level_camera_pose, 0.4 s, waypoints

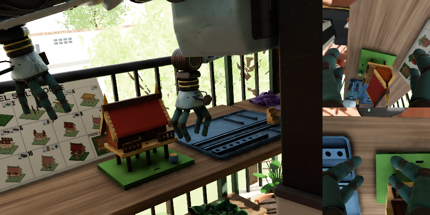R 62 298 895, -1 100 1, -84 -1 -54, 44, tips 19 -30 131, 19 30 131, -19 30 131, -19 -30 131. L -289 141 717, 15 98 16, -73 0 68, 112, tips 19 66 131, 19 -66 131, -19 -66 131, -19 66 131. Base. Camera 398, -2 23 97, 99 11 0
R516574474499600501416499446044t500500500i500500500m500500500r500500500 L428535429515598516427500568112t500500500i500500500m500500500r500500500 B500500500

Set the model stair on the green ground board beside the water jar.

R553574496500600500415500447044r500501500 L428535429514598516427500568111r500501500
